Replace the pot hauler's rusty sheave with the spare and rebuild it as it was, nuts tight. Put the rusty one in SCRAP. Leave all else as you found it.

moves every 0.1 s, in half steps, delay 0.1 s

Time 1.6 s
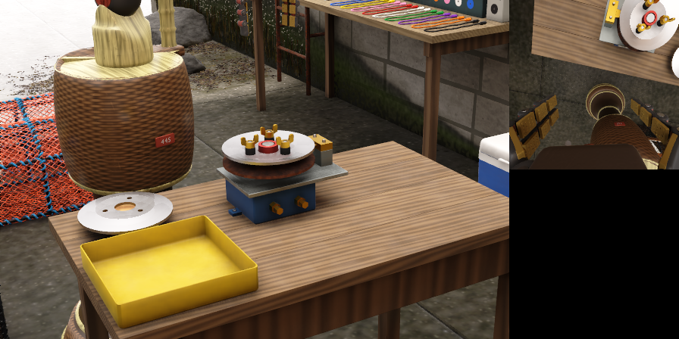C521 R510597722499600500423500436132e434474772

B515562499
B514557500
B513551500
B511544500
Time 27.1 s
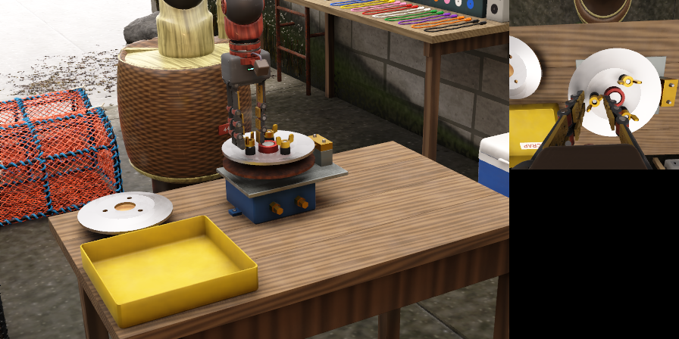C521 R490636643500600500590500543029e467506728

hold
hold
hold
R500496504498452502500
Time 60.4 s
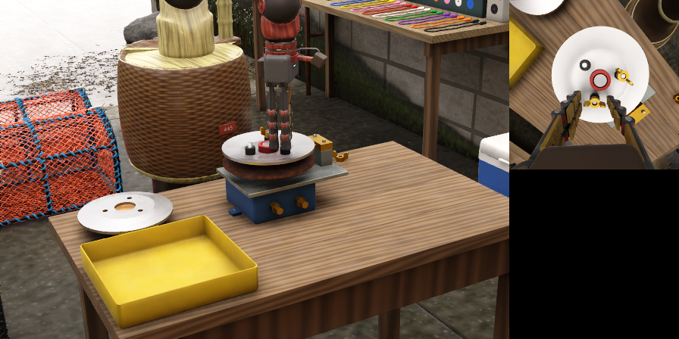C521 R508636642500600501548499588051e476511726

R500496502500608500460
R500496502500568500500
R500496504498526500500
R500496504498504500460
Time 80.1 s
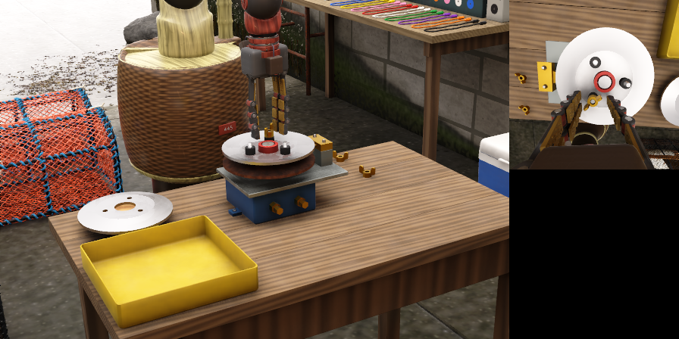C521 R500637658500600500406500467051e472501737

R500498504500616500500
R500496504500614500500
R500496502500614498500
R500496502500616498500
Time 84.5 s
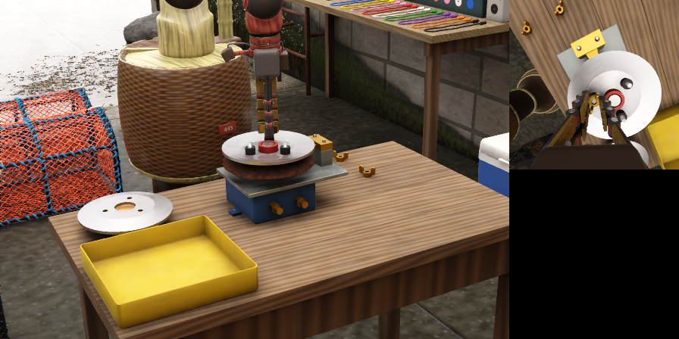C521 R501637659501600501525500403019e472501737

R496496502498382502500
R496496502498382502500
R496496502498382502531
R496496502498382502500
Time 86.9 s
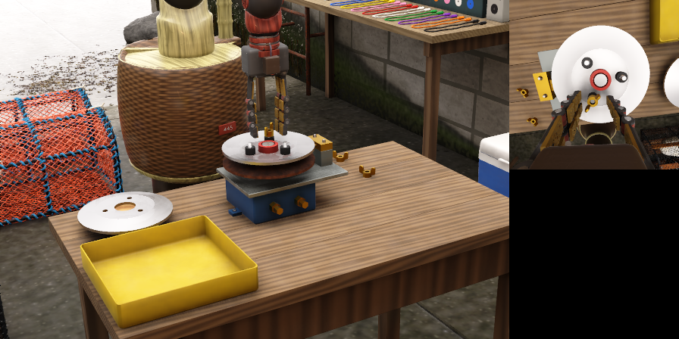C521 R500636658500600500401500487050e472501737

R500496502500616498500
R500496502500616500500
R500496504500616500500
R500498504500616500500
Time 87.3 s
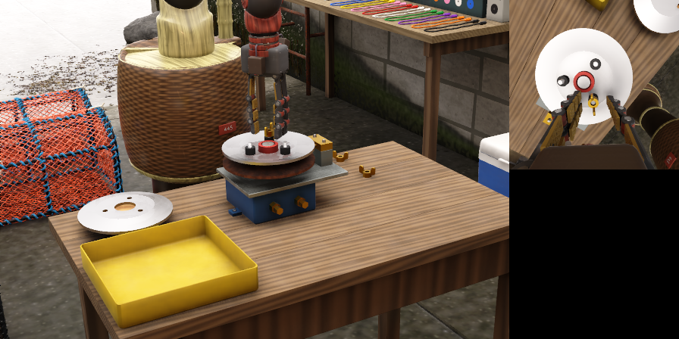C521 R500636658500600500424500565050e472501737

R500496504500616498500
R500496502500614498500
R500496502500614500500
R500498502500616500500
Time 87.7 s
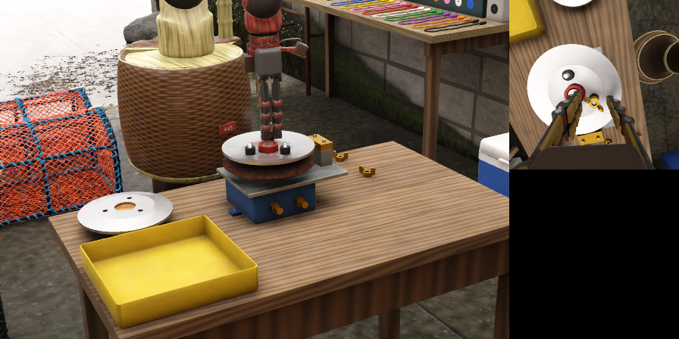C521 R500636658500600500498500600050e472501737

R502496502500616500460
R500496504500616500460
R500496504500608500460
R500498504500568500500
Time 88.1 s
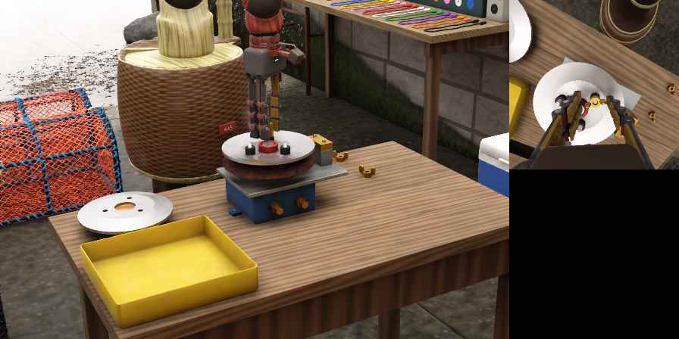C521 R500636658500600500573500568050e472501737

R500496502500526500500
R500496502500504500460
R500496502500500500460
hold
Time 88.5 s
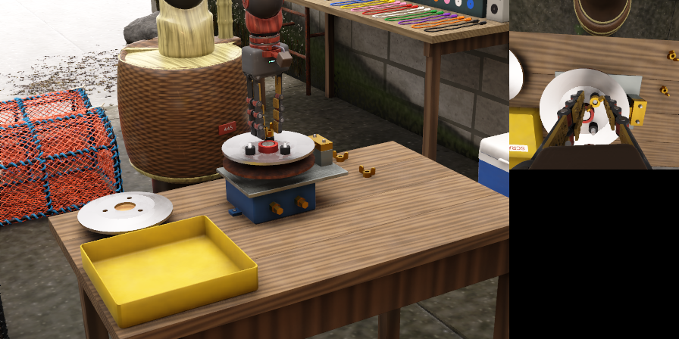C521 R500636658500600501586500551030e472502737

hold
hold
hold
R496496500498452500500
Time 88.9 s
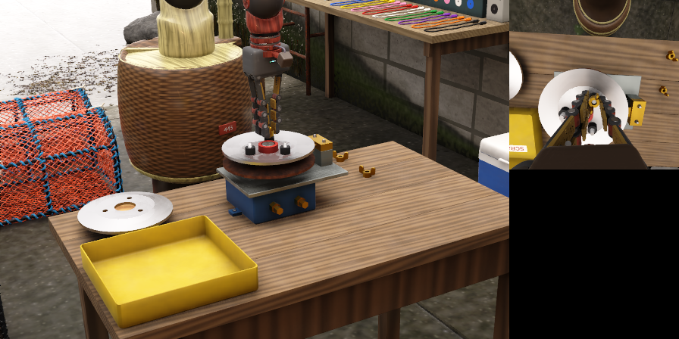C521 R501636659500600501586499551019e472502737

R496496500498406500500
R496496500498384500500
R496496500498382500500
R496496500498382500500
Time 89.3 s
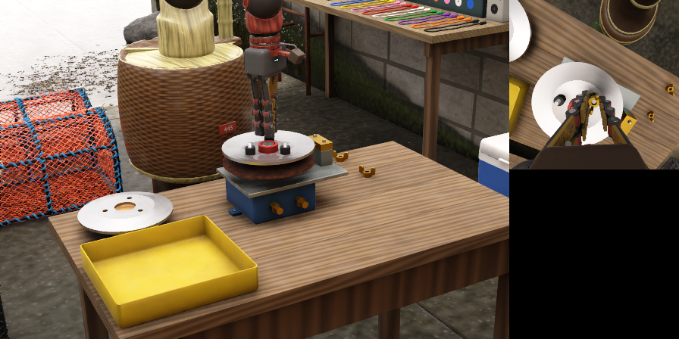C521 R500636659500600501539499592019e472502737

R496496502498382502500
R496496502498382502500
R496496502498382500500
R496496502498382500500
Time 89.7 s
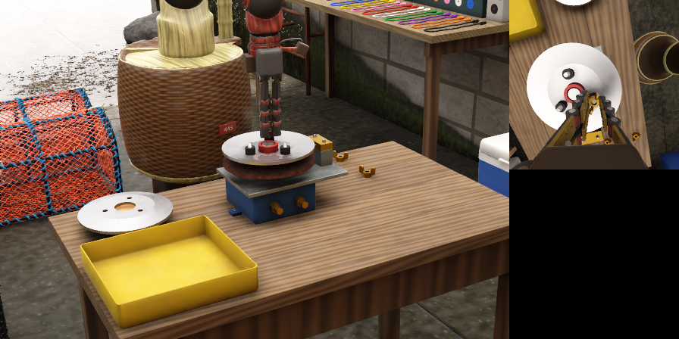C521 R500636658500600501457500590019e472501737

R496496502498382500500
R496496502498382502500
R496496502500382502500
R496496502500382500500
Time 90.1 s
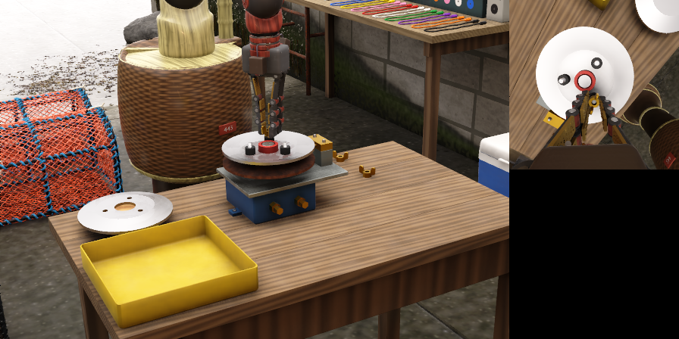C521 R501636658500600500404500528019e472501737

R496496502500382500500
R496496502498382502500
R496496502498382502500
R494496501498382502500
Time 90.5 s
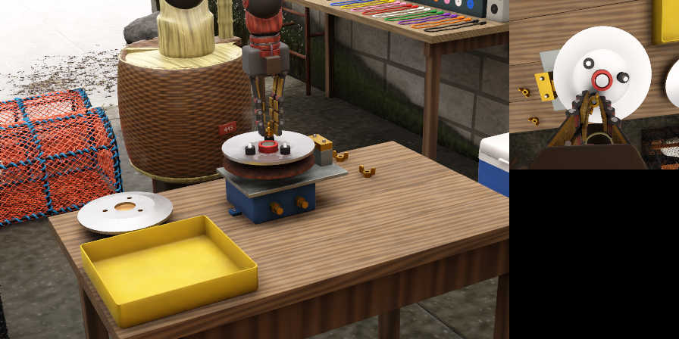C521 R501636658501600500415501447019e472501737

R494496501500382502500
R494496501500382502500
R494496501498382502500
R494496501498382502500
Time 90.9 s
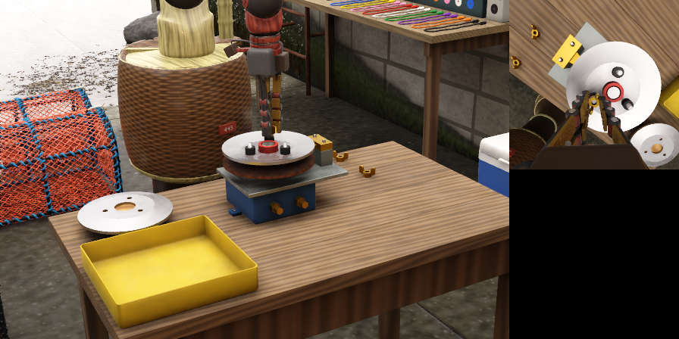C521 R501636658501600501483501401019e471501737

R494496501498382502500
R494496501498382502500
R494496501498382502500
R494496501498382502500
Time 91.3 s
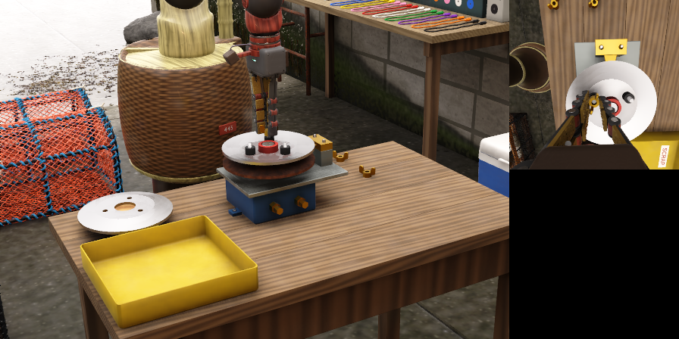C521 R501636659501600501562500422019e472501737

R494496501498382502532
R494496499498382502500
R494496499498390502500
R494496499498428502500
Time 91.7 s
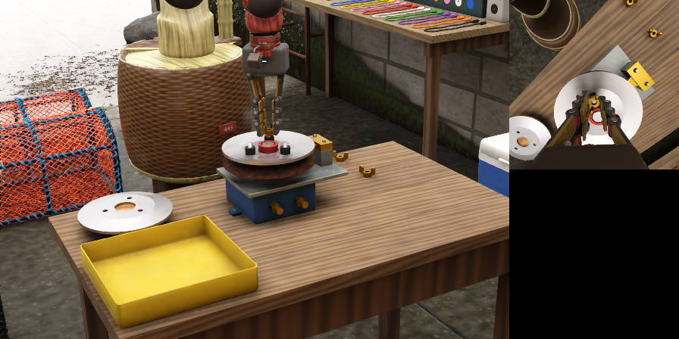C521 R501636659501600501600500494019e472501737

R496496502500478500500
R498496502500540500500
R500496502500588500500
R502498502500612500500
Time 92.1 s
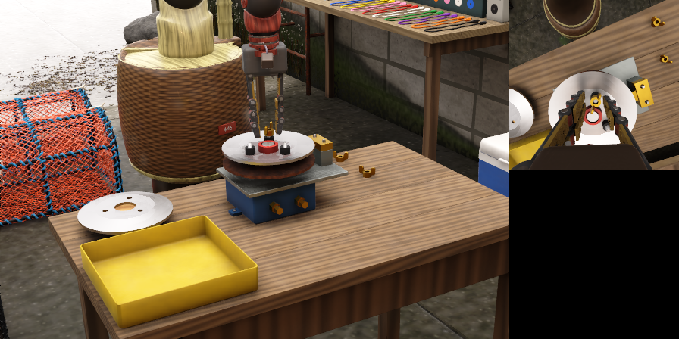C521 R500636658500600501600500494044e471501737

R502498504500616500500
R500496502500616500500
R500496502500616500500
R500496502500616500500
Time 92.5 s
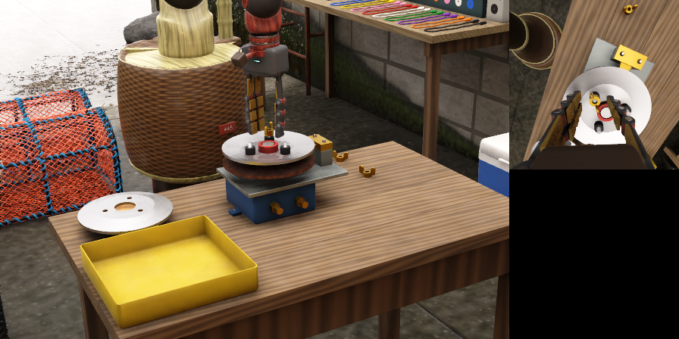C521 R500636658500600500562500421051e472501737

R500496504500616500500
R500496502500616500500
R500496502500616500500
R500498502500614500500
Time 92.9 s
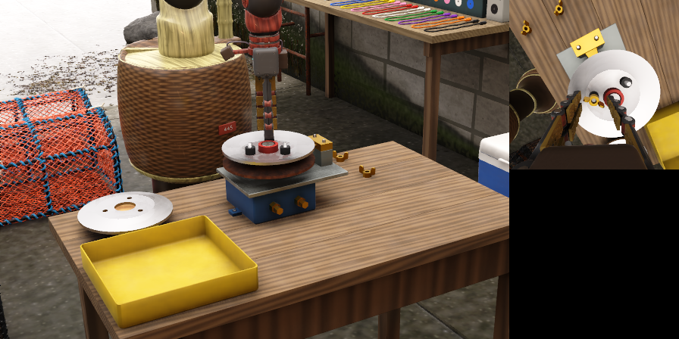C521 R500636658500600500482500402051e472501737

R500496502500614498500
R498496504500616498500
R498496504500616500500
R500498502500616500500
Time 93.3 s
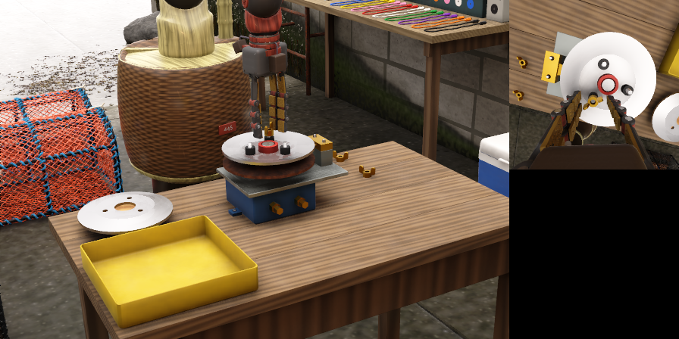C521 R500636658500600500415500448051e472501737

R502496502500616500500
R500496502500616500500
R500496502500614498500
R500496502500614498500
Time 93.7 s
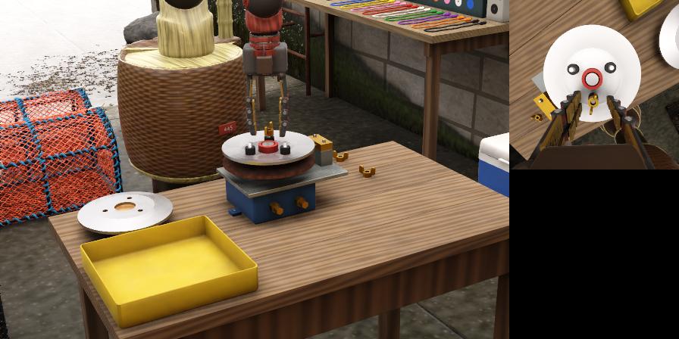C521 R500636658500600500404500529051e472501737

R498496504500616500500
R500496504500616500500
R500498504500616500500
R500496502500616498500
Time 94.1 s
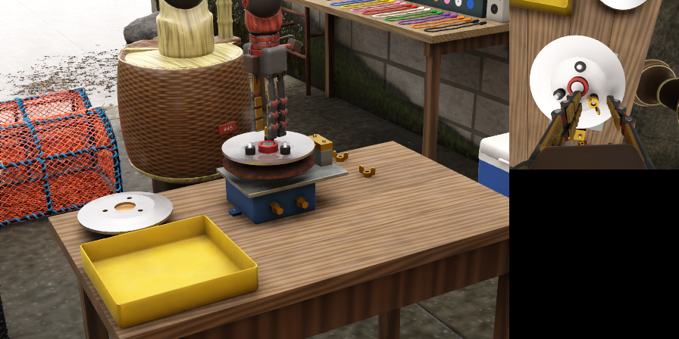C521 R500636658500600500457500591051e472501737

R500496502500616498500
R500496502500616500500
R500498502500616500460
R500496502500614500460
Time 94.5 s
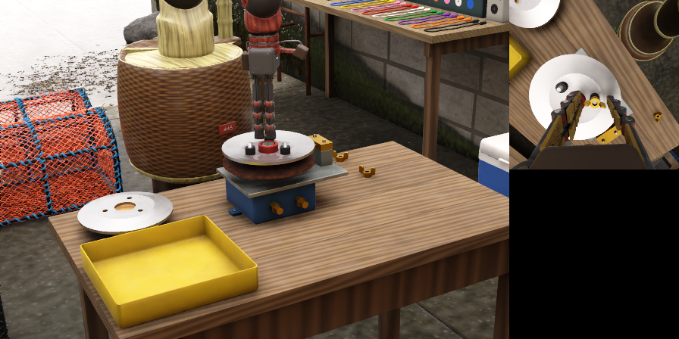C521 R500636658500600500540500592051e472501737

R500496504500608500460
R500496504500568500500
R500496504500526500460
R500496502500504500462
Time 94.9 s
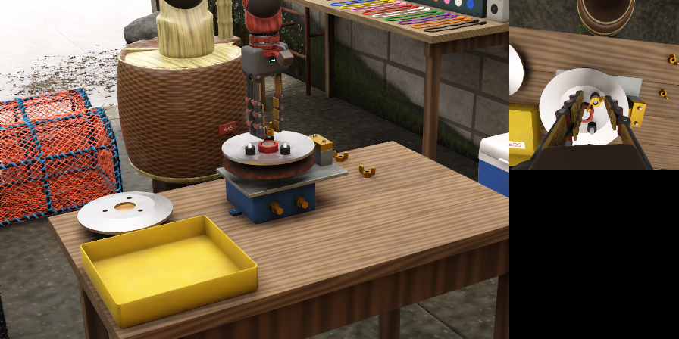C521 R500636659500600501585500552034e472501737

hold
hold
hold
hold
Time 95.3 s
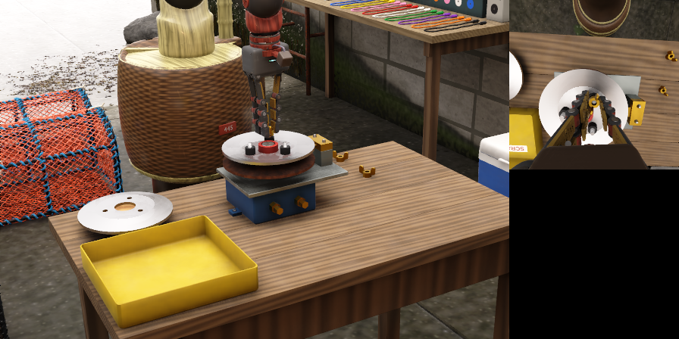C521 R500636659500600501586499551019e472501737

hold
R496496500498452500500
R496496500498406500500
R496496500498384502500
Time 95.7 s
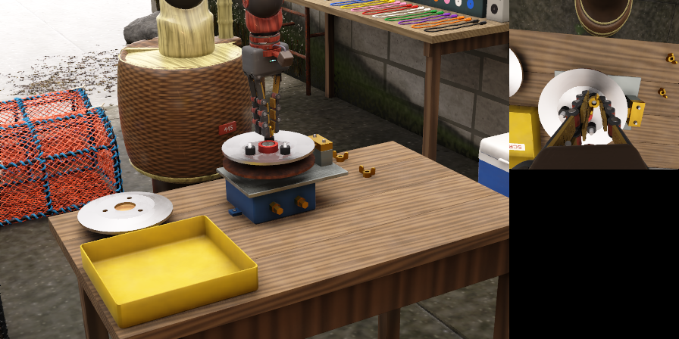C521 R500636659500600501573499569019e472501737

R498496500498382502500
R498496500498382500500
R498496500498382500500
R498496502498384500500
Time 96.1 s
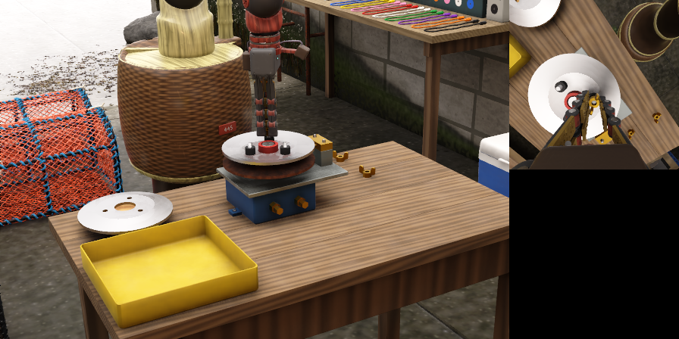C521 R500636659500600501497499600019e472501737

R498496502498384500500
R498496502498384500500
R498496502498382500500
R498496504498384500500
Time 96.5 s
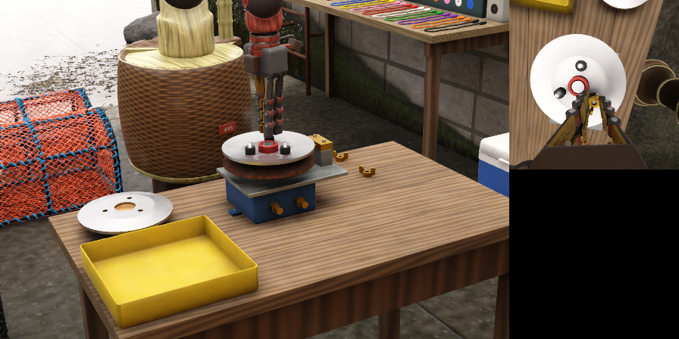C521 R500636658500600500423500564019e472501737

R498496504498384500500
R496496504500384502500
R496496504500384502500
R496496504500384502500
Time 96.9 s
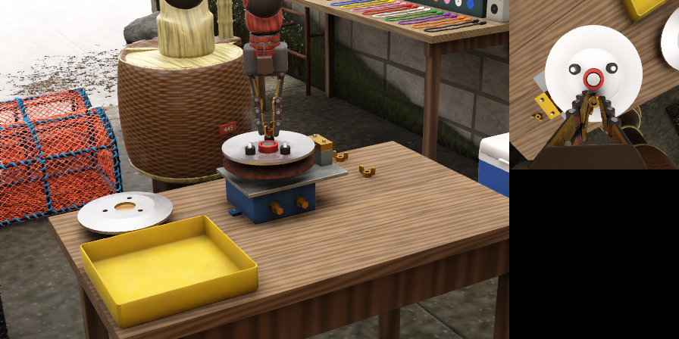C521 R501636658500600500401500486019e472501737

R496496504500384502500
R494496503500384502500
R494496503500384502500
R494496503498382502500
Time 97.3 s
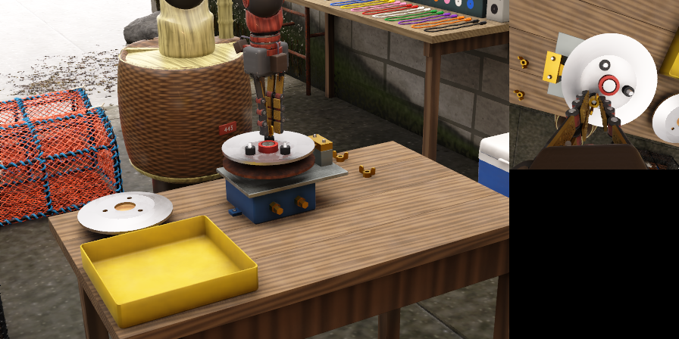C521 R501636658501600500445501417019e472501737

R494496503498382502500
R494496501500384502500
R492496501500384502500
R492496501498384502500
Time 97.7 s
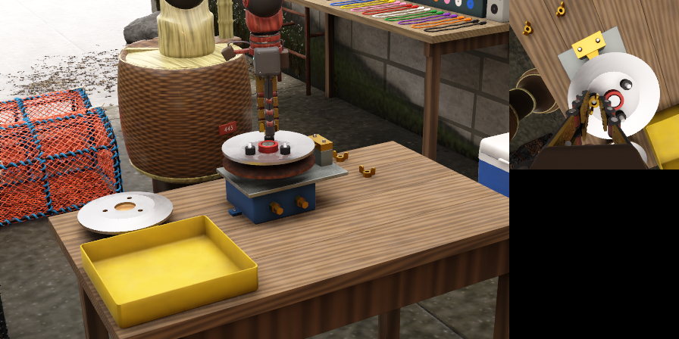C521 R501636659501600501526500403019e471501737

R492496501498384502500
R494496499498384502500
R494496499498384502532
R494496499498384502500
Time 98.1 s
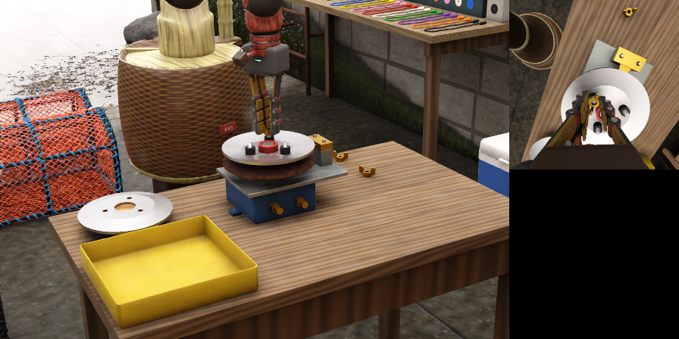C521 R501636659501600501589500455019e472501737

R494496499498392502500
R494496499498430502500
R496496500498480500500
R498496502500538500500
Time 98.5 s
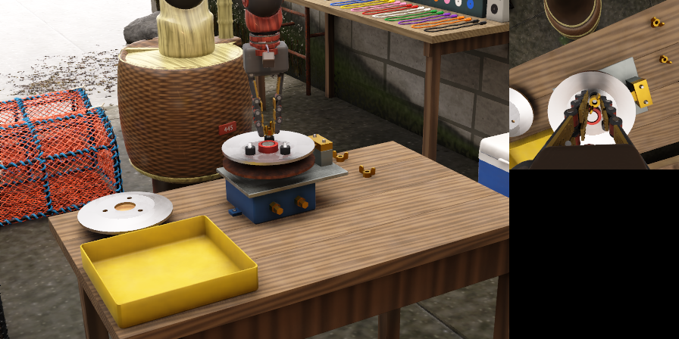C521 R500636658500600500599500515028e471501737

R500496502500584500500
R502498502500604500500
R502498504500608500500
R500496504500608500500
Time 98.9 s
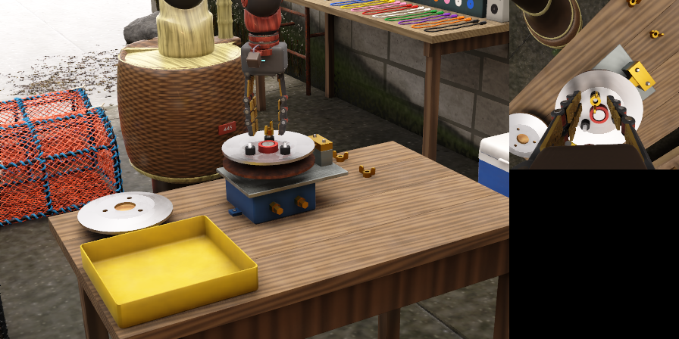C521 R500636658500600500591500458051e472501737

R500496502500608500500
R500496502500608500500
R500496502500608500500
R500496502500608500500
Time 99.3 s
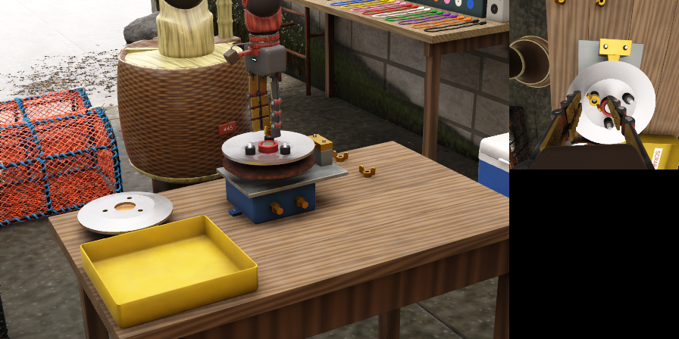C521 R500636658500600500534500406051e472501737

R500496502500608500500
R500498502500608500500
R500496502500608498460
R500496504500608498460
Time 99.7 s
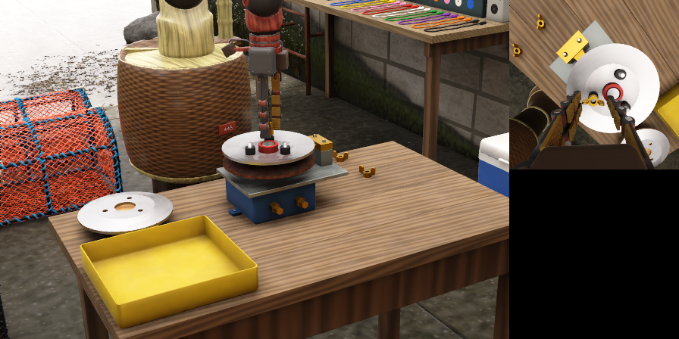C521 R500636658500600500457500410051e472501737

R498496504500602500460
R498498504500564500500
R500496502500524500500
R500496502500504500460
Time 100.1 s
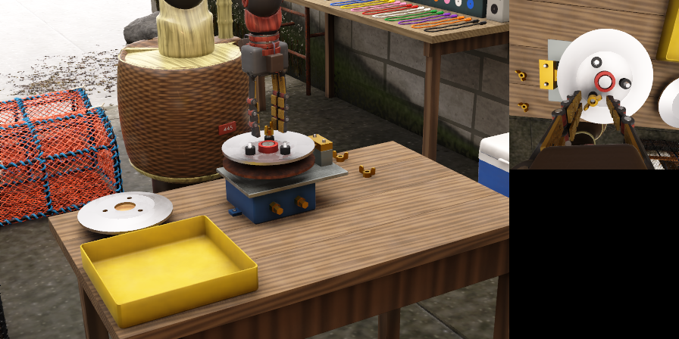C521 R500636658500600500415500448043e471501737

R500496502500500500460
hold
hold
hold
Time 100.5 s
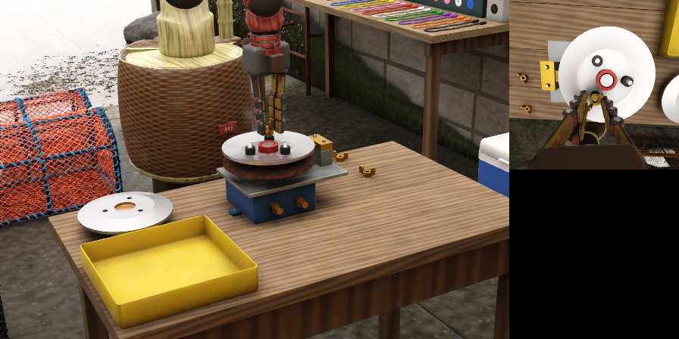C521 R500636659500600500414500449021e472501737

hold
R498496498498458500500
R496496498498416500500
R498496498498396500500
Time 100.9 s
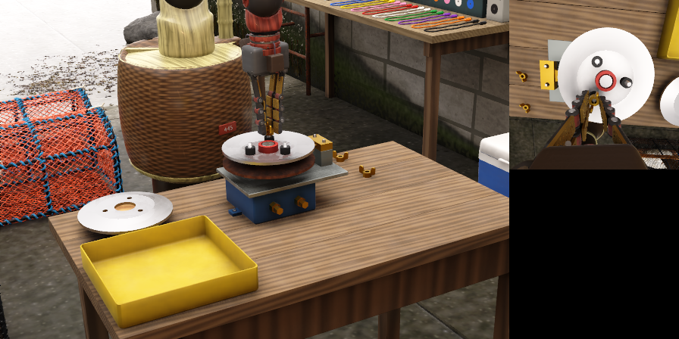C521 R500636659500600500426500433019e472501737

R498494498498394500500
R498494500498392500500
R498494500498392500500
R498494500498394500500
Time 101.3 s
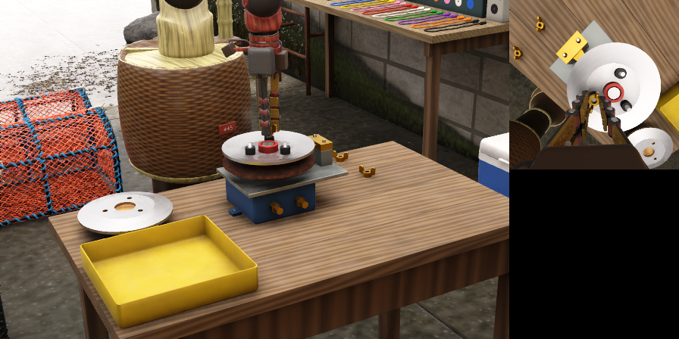C521 R500636659500600501492501400019e471501737

R500494502498396502500
R500494502498396502500
R498494502498394500500
R498494504500394500500
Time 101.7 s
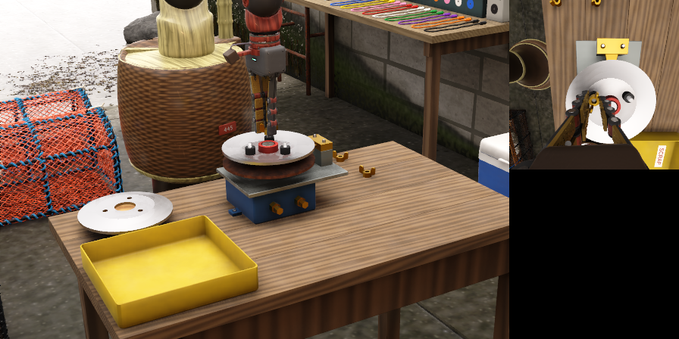C521 R500636658500600500563500423019e471501737

R498492504500402500500
R498486504500438500500
R498482504
R498484504
